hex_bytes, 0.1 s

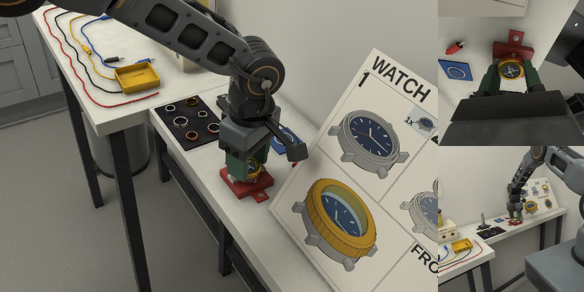R 54 533 555, 0 100 0, -64 0 -77, 46. Camera 578, 1 67 75, 100 -1 0

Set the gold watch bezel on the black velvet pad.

8007FF7C48008008009CA
